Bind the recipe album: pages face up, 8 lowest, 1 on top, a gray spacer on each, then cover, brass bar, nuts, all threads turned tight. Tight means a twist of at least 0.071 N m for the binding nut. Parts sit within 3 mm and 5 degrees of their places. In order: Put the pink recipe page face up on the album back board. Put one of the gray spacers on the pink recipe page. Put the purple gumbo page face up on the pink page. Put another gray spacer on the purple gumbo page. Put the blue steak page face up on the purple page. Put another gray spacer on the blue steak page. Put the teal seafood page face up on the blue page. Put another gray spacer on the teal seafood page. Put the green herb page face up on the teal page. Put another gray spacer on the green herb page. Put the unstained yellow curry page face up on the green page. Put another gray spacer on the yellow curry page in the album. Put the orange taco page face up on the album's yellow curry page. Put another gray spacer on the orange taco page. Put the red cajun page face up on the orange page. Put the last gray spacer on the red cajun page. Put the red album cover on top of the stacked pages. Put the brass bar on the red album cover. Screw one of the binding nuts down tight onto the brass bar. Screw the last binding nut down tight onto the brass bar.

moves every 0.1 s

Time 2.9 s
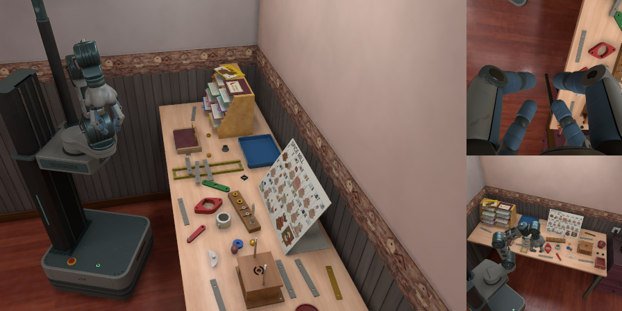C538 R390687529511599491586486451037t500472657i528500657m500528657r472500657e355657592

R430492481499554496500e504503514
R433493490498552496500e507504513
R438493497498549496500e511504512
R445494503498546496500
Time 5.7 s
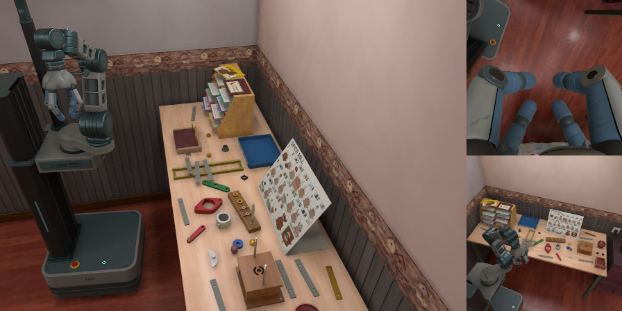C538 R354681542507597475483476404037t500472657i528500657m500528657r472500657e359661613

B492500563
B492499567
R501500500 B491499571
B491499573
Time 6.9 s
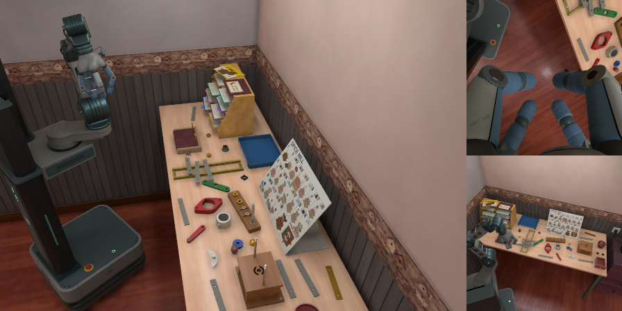C538 R374681584522597485549476416037t500472657i528500657m500528657r472500657e331661641

B489499584
B489499583
B490499582
B490499581
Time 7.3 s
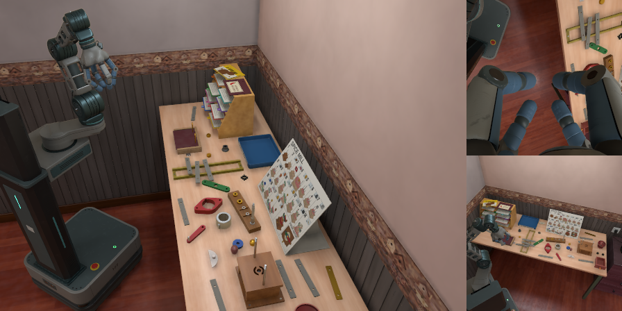C538 R373681601525597491569476432037t500472657i528500657m500528657r472500657e317661645

B490499579
B491499576
B491499573
B491499570
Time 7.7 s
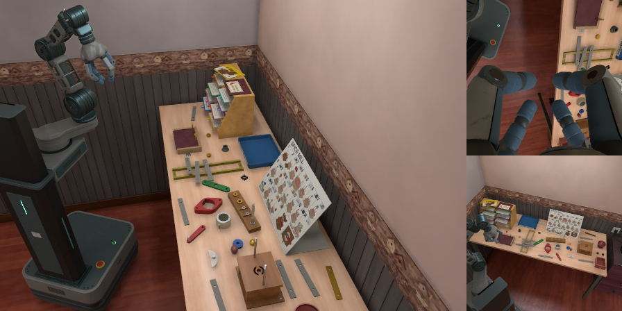C538 R368681616526597497583476450037t500472657i528500657m500528657r472500657e303661646

B492499567
B492499564
B492499561
B493499556
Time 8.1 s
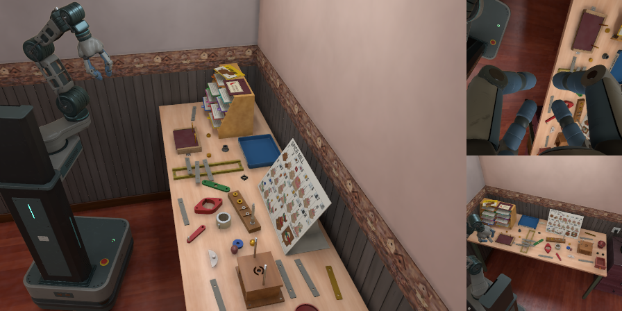C538 R362681627526597503591476467037t500472657i528500657m500528657r472500657e292661644

B494499551
B494499547
B495499542
B496499537
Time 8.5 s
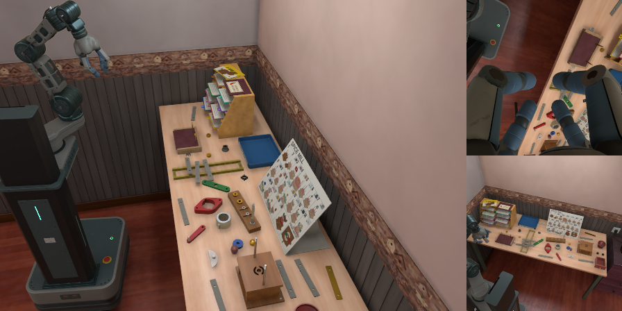C538 R356681634525597506595476480037t500472657i528500657m500528657r472500657e284661641

B496499532
R501500500 B497499527
B498499521
B498499516
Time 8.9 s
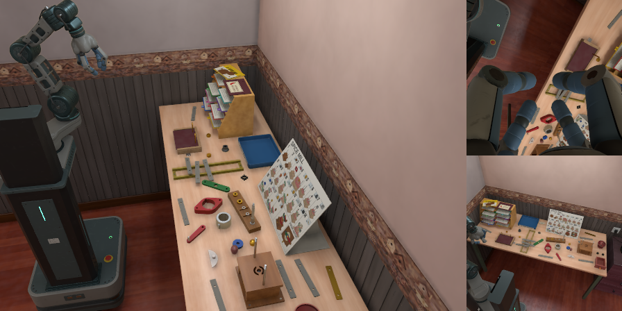C538 R353681637525597508596476487037t500472657i528500657m500528657r472500657e280661639

B498499511
hold
B506499501
B517499502
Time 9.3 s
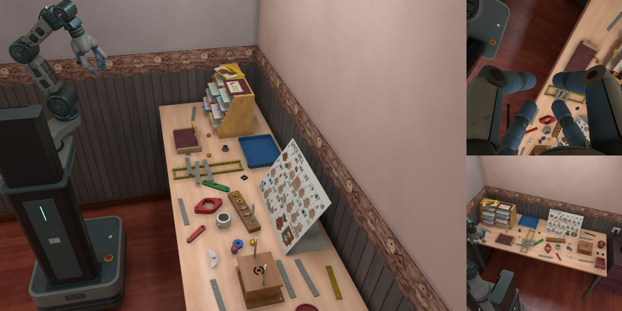C538 R352681639525597509596476488037t500472657i528500657m500528657r472500657e279661639

B529499507
B540500513
B550501516
B557501516
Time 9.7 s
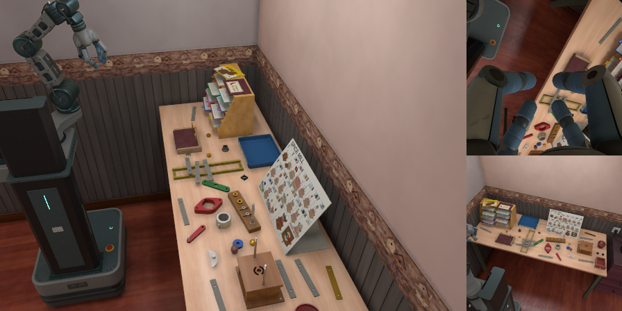C538 R347681659524597509597477490037t500472657i528500657m500528657r472500657e275661655

B561501515
B561502515
B559502515
B553502511
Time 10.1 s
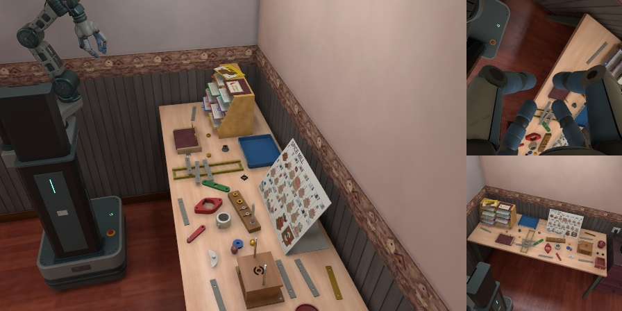C538 R340681687524597509597476493037t500472657i528500657m500528657r472500657e267661681

B545502508
B535501506
B523501503
B510501501
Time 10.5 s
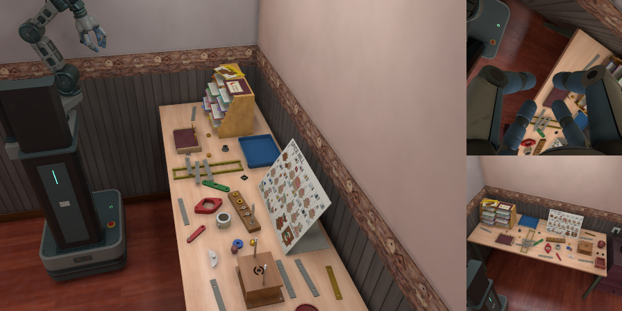C538 R335681702524597510597476495037t500472657i528500657m500528657r472500657e262661696

hold
hold
hold
hold
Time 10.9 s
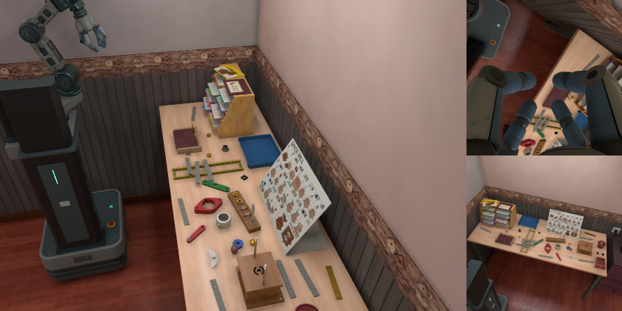C538 R335681701524597510597476495037t500472657i528500657m500528657r472500657e262661697

R501500500 B500500500
R505501499500502499500
R513502499500504499500
R522504498500507498500
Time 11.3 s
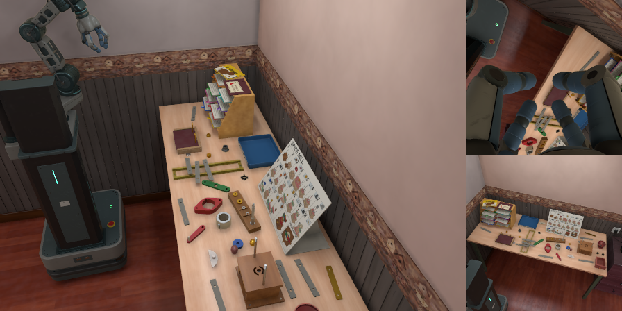C538 R339681701525596509597475491037t500472657i528500657m500528657r472500657e263661697

R533506498500511496500
R542509498500514494500
R551512498501517493500
R559515498502519491500
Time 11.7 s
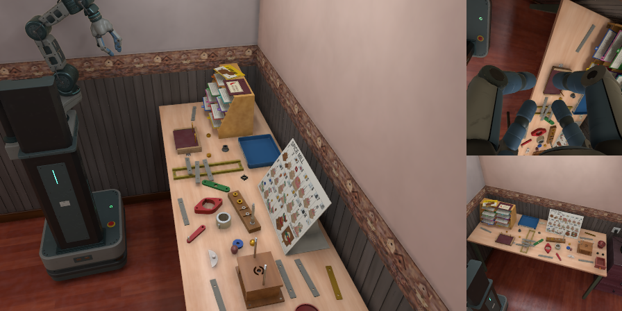C538 R358686699534594503590468470037t500472657i528500657m500528657r472500657e271658697

R566518499503521489500
R571521501504522488500e531496505
R575525504506523486500e533498508
R576529508509524484500e535501507
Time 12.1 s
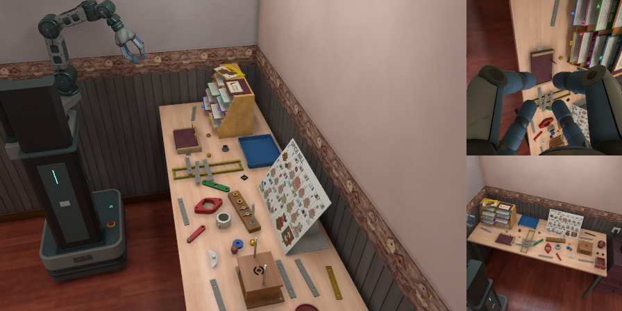C538 R389696700549587496569458441037t500472657i528500657m500528657r472500657e285656699

R576533510511523482500e536504507
R575537513514522481500e537507509
R570541518517521480500
R565545521519520480500
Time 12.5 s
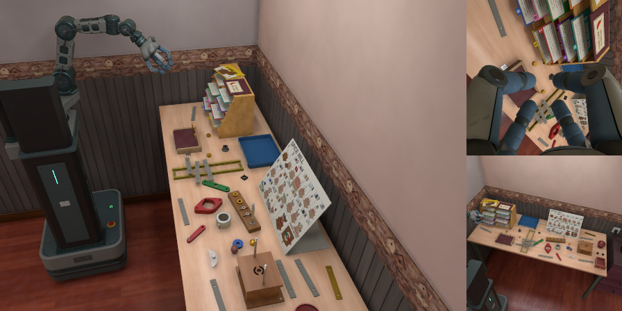C538 R420712705567573493535460415037t500472657i528500657m500528657r472500657e302659702

R559548524522518480500
R551549526524516481500
R541550528526514481500
R532550529528511482500
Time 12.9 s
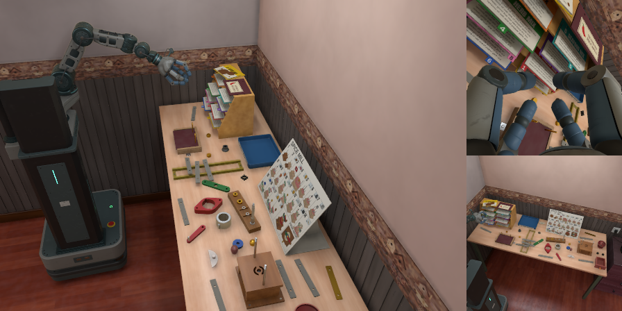C538 R441732716583555498506487401037t500472657i528500657m500528657r472500657e319668707

R524550529529509484500
R516547527529507486500
R508545527528505487500
R501541524528504489500
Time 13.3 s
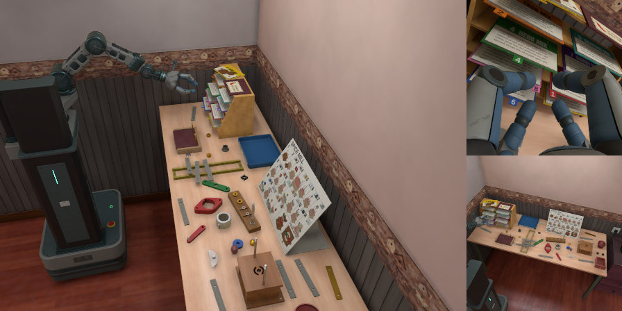C538 R448751728593537508497528404037t500472657i528500657m500528657r472500657e330681712

R496537521526503491500
R493533518524501492500
R490529515521500494500
R490524512518500495500
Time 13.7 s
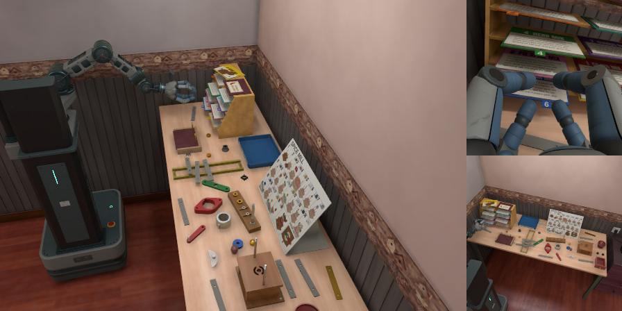C538 R445764735596523516499558419037t500472657i528500657m500528657r472500657e335693715

R491518509514500496500
R492514507511500498500
R494508504507500499500
R497503502504500499500
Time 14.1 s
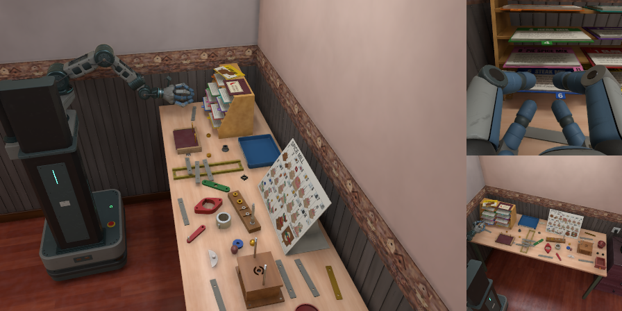C538 R442769738597518518501569428037t500472657i528500657m500528657r472500657e335700716

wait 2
R500500500
hold
R501500500
R508500502
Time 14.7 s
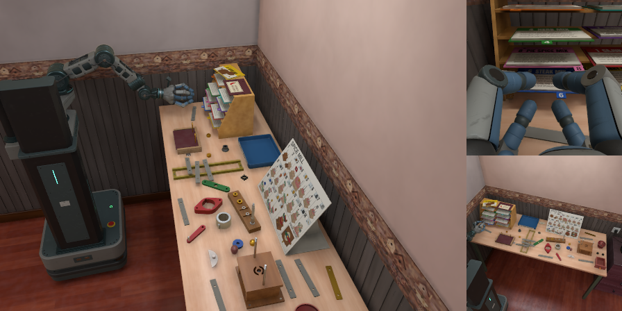C538 R442769738597517518501570429037t500472657i528500657m500528657r472500657e336700716

R516501504
R527503506
R534504508499500499500
R535504508
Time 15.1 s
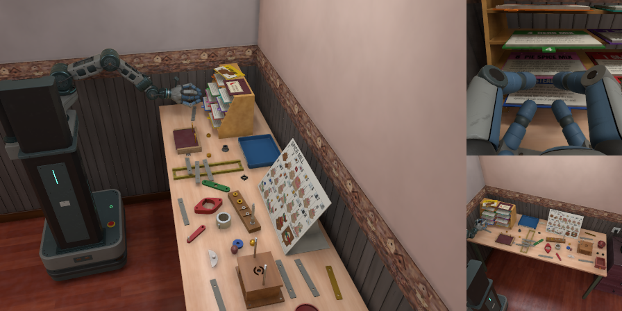C538 R454770741597516518502569428037t500472657i528500657m500528657r472500657e341706717

R531503507
R525502505500501500500
R519503504
R513503503
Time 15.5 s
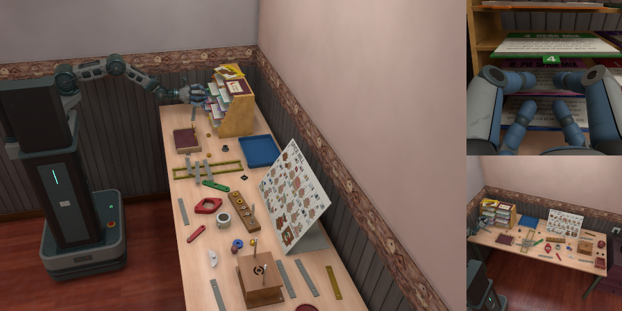C538 R464772743597516517501569428037t500472657i528500657m500528657r472500657e347713718

R509501501
R505500501
hold
R500500500
Rt500505500i496500500m500496500r504500500
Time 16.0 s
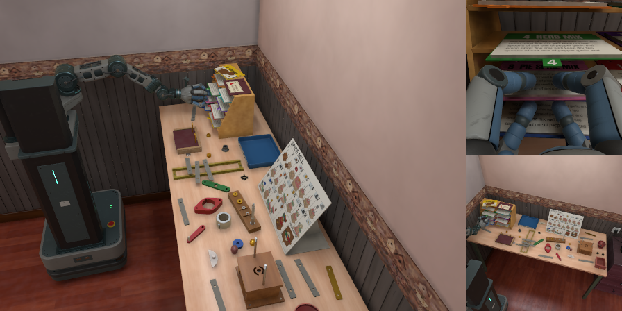C538 R466772743597516517501569428037t500472657i528500657m500528657r472500657e349715718

Ri495500500r505500500
Rt500505500m500495500
Rt500505500i495500500m500495500r505500500
Rt500505500i495500500m500495500r505500500
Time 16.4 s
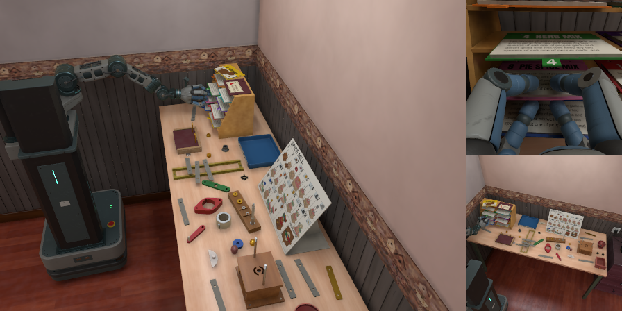C538 R466772743597516517501569428026t500478658i523500657m500523657r477500657e349715718

Rt500505500i495500500m500495500r505500500
Rt500505500i495500500m500495500r505500500
Rt500505500i495500500m500495500r505500500
Rt500501500i495500500m500495500r505500500
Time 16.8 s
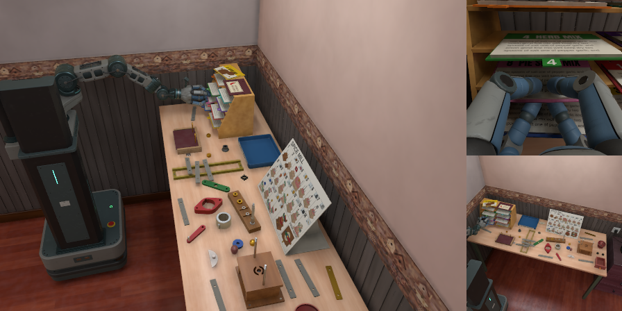C538 R466772743597516517501569428016t500483658i518500657m500518658r482500658e349715718

Ri495500500m500500499r505500500
Rt500506497i494500497m500494497r506500497
Rt500518491i478500487m500477487r522500487
Rt500527483i465500473m500463474r535500473
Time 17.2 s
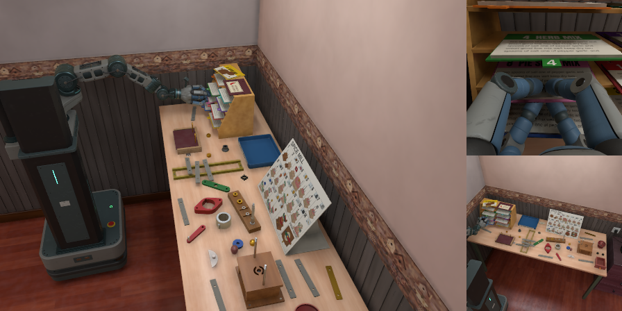C538 R466771743597516517502569428011t500485657i515500657m500515657r486500657e349715718

Rt500529480i460500467m500460468r539500468
Ri462500469m500462470r537500470
R499501500500500500500m500463471
R497500499500500499500t500527482
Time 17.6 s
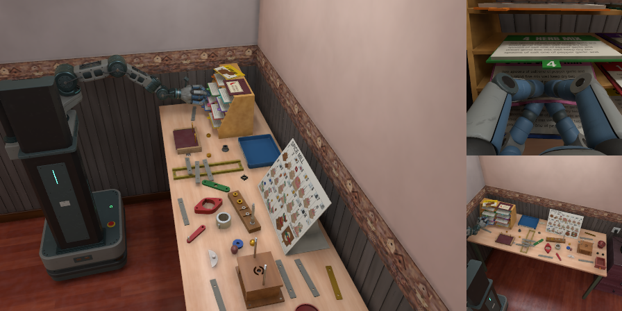C538 R466771743597515517502569428007t500487656i513500656m500513656r488500656e349715718

R492499498501500497500
R488497498501500495500t500525483i464500471m500465473r534500473
R482496497501499494500t500520488i471500479m500472481r527500481
R477496495501500493500t500519489i472499481m500474483r526499483
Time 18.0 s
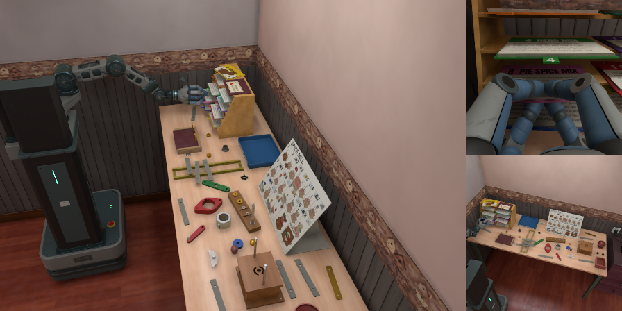C538 R461770742598509518506570429007t500487656i513500656m500513656r488500655e346714718

R471497494501500493500t500522486i469499477m500470479r529499479
R467498495501500494500t500525484i465499473m500467475r533499475
R466499493501500496500t500527481i462499469m500464471r536499471
R467499493i462499469r536499471
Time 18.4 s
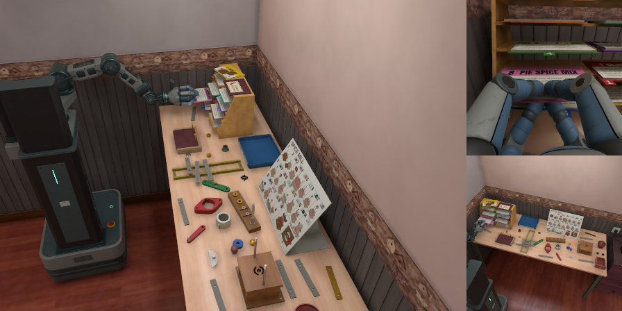C538 R448769740598501518512570430007t500487656i513500656m500513656r488500655e339712718

R471499494i462499469r536499471
R475499495500500499500t500527482i462499469r536499471
R482499496
R488499497
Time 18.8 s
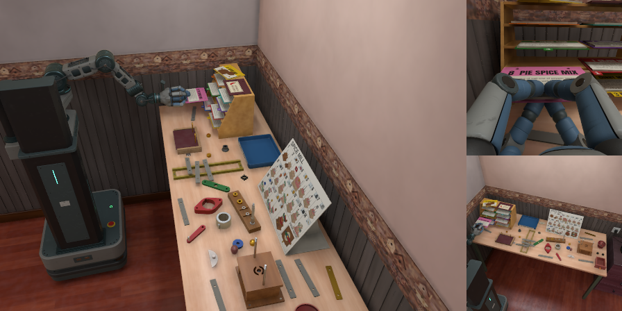C538 R437769738598500518513570430007t500487656i513500656m500512655r488500655e334708718

R494500499t500525483i464499471m501466474r534499474
Rt500520488i470499479m501473482r527499481
Rt500519489i472499481m501475484r525499483
Ri472499480m501474483r526499483
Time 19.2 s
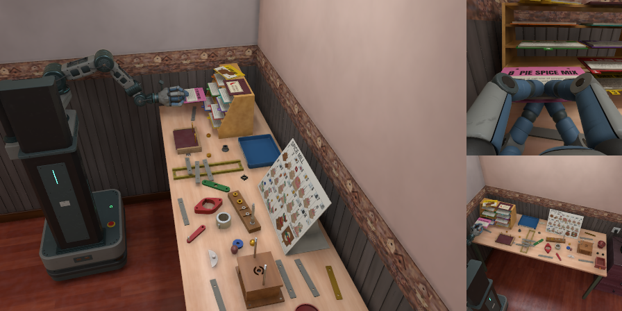C538 R435769737598500518513570430007t500486656i513500656m500513656r488500656e333708719

Ri472499480m501474483r526499483
R499500499i472499480m501474483r526498483
R498502495i471498480m501474483r526498483
R495506488500501501500i471498480m501474483r526498483
R491509479500501502500i471498480m501474483r526498483e501496485
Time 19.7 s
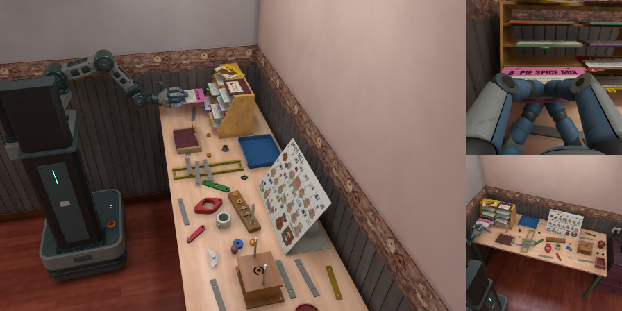C538 R434770735598501518512570430007t500486656i513500656m500513656r488500656e333708717

R486511474499501503500i471498480m501474484r526498483e499494478
R483509472499501503500t500521487i470498478m501473482r528498481e499493474
R481507473500501503500t500524485i466498474m501469478r531498477e497493472
R479503472500501503500t500526483i463498470m501465474r534498473e491495469
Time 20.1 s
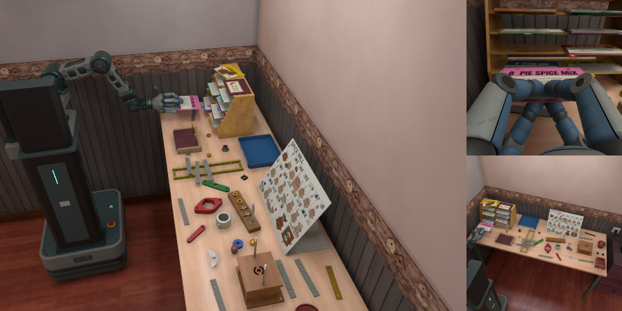C538 R427774724599505516508570429007t500487656i513500656m500513656r488500656e332705707

R475500470499501504500t500527481i461498467m501464471r536498471e486493467
R470494467499502504500i462498468m501464472r536498472e482487465
R467488464499503505500i462498468m501464472r536498472e480481465
R468483465500503504500i462498468m501464472r536498472e481477467
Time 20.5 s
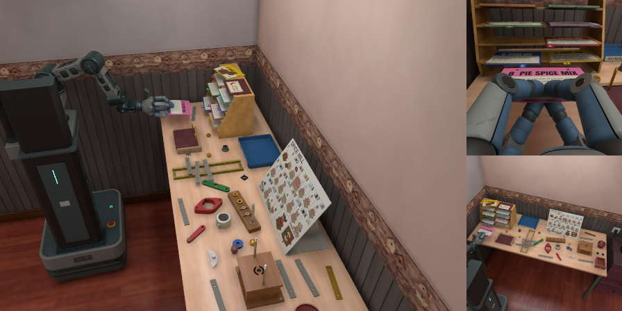C538 R415772710599512512501570428006t500487656i513500656m500512656r488500655e326699694

R473481470500503503500i462498468m501465472r536498472e484479473
R480483478500503502500i462498468m501465473r536498472e491483481
R487491486500502502500i462498468m501465473r536498472e495490487
R495495494i461498468m501465473r536498472e496495494
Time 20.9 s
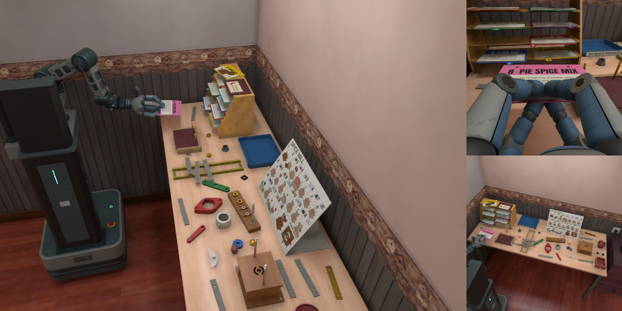C538 R405766700598516508494570428007t500487656i513500656m500512656r488500655e321692685

R499496498t500525483i463498470m501467475r534498474
Rt500520487i469498477m502473482r527497481
Rt500519489i471497479m502475484r525497483
Ri471497479m502475484r525497483
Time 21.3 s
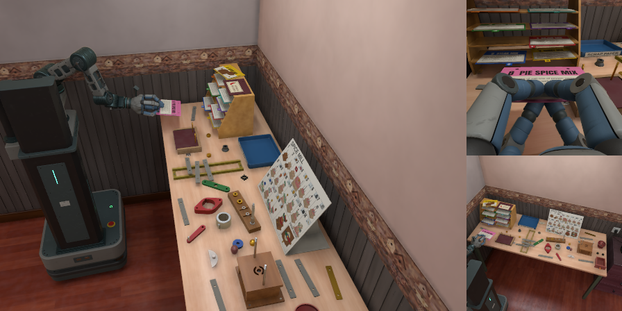C538 R405765699598516508495570428007t500487656i513500656m500513656r488500656e320691685

Ri471497479m502475484r525497483
Ri471497479m502475484r525497483 B494500502
Ri471497479m502475484r525497483 B483500507
Ri471497479m502475484r525497483 B471500512
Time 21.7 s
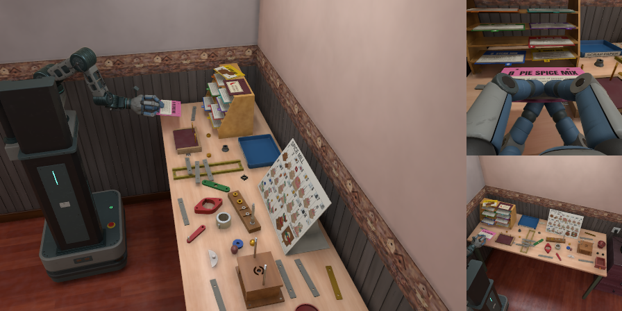C538 R405765698598516509495569428007t500487656i513500656m500513656r488500656e321691682

Ri471497478m502475484r525497483 B460499516
Ri470497478m502475484r525497483 B451499520
Ri470497478m502475484r525497483 B444499522
Rt501520488i470497478m502475484r525497483 B439499522
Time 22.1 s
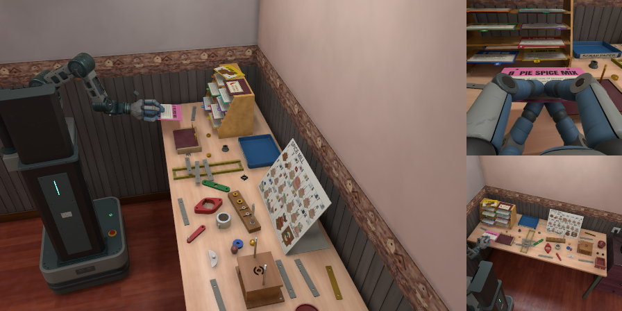C538 R408765685598515514499570428007t500487656i513500656m500513656r488500656e324691664

R500500500i470497478m502475484r525497483 B438499524
Ri470497478m502475484r525497483 B439499524
Ri470497478m502475484r525497483 B442499522
Ri470497478m502476484r525497483 B449499519
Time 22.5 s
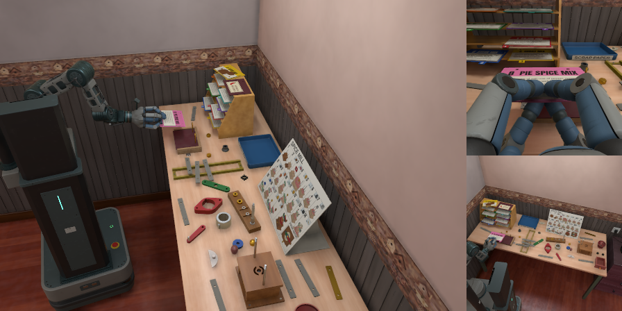C538 R413765668596516521505570428007t500487656i513500656m500513656r488500656e331691642

Ri470497478m502476485r525497484 B458499516
Ri470497478m502476485r525497484 B468499512
R500500501i470497478m502476485r525497484 B479500507
Ri470497478m502476485r525497484
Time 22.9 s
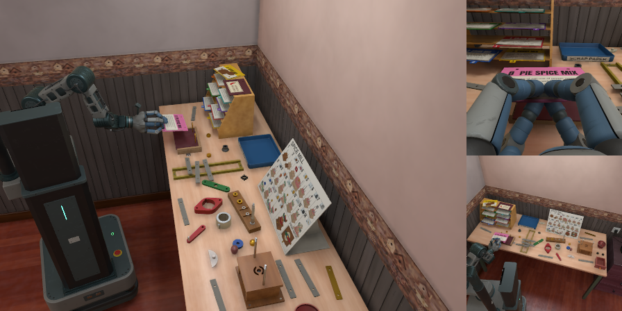C538 R416765659596516525507570429007t500487656i513500656m500513656r487500656e335691630

Ri470497478m502476485r525497484
Ri470497478m502476485r525497484
Ri470497478m502476485r525497484
Ri470497478m502476485r525497484
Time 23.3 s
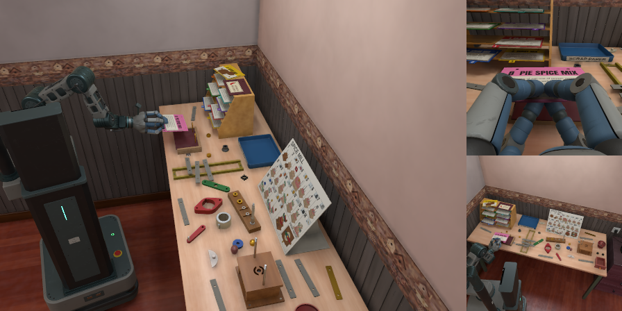C538 R416765659596516525507570429007t500487656i513500656m500513656r487500656e335691630

Ri470497478m502476485r525497484
Ri470497478m502476485r525497484
Rt501520488i470497478m502476485r525496484
Rt501520488i470497477m502476485r525496484
Rt501520488i469497477m502476485r525496484
Rt501520488i469497477m502476485r525496484
R498501499500501500500t501520488i469497477m502476485r525496484
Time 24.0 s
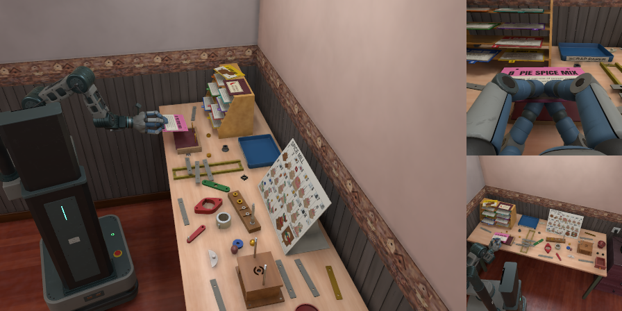C538 R416765659596515525507570429007t500487656i513500656m500513656r487500656e335691630

R494503497499502500500t501520488i469497477m502476485r525496484
R491504496499502501500t501520488i469497477m502476485r525496484
R491504495499503501500i469497477m502476485r525496484
R491504494499503500500i469496477m502476485r525496484
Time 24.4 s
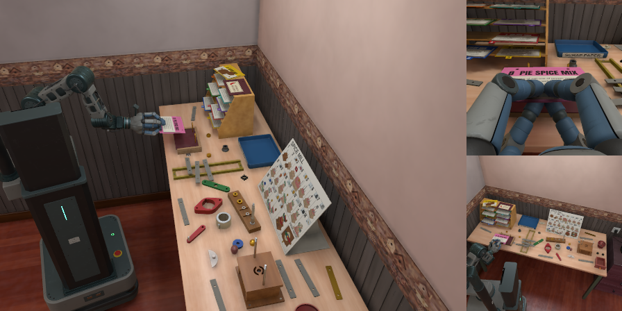C538 R413767657596517521504569427007t500487656i513500656m500513656r487500656e335691630

R491504495499503500500i469496477m502476486r525496484
R493503496i469496477m502477486r525496484
R497502498499501501500i469496477m502476485r525496484
Ri469496477m502476485r525496484
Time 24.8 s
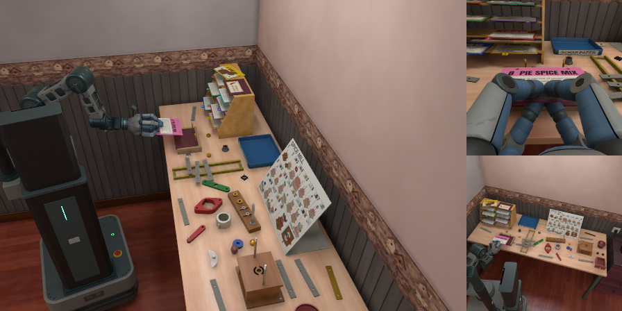C538 R410768656597518519502568427007t500487656i513500656m500513656r487500656e334692630

R500500500500501500500i469496477m502476485r525496484
Ri469496476m502476485r525496484
Rt501521487i469496476m502476485r524496484
R501500501t501521487i469496476m502477485r524496484
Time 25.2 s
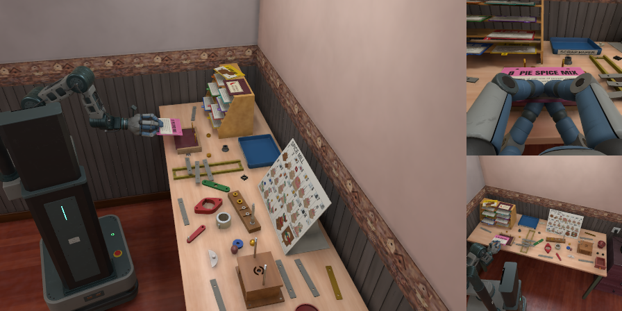C538 R410768656597517518501568427007t500487656i513500656m500513656r487500656e335691630

R505501502t501521487i469496476m502477485r524496484
R511502503500500499500i469496476m502477485r524496484
R518504503501501498500t501521487i469496476m502477485r524496484
R523505505501501497500t501521487i469496476m502477485r524496484
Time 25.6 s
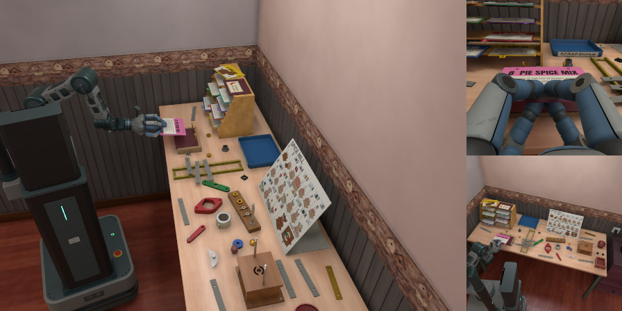C538 R416769657597515517502569427007t500487656i513500656m500513656r487500656e338693632

R526505506501501497500t501521487i469496476m502477485r524496484
R526505506500501497500t501521487i469496476m502477486r524496484
R522505505500501497500t501521487i469496476m502477486r524496484
R518506504500501498500t501521487i469496476m503477486r524496484
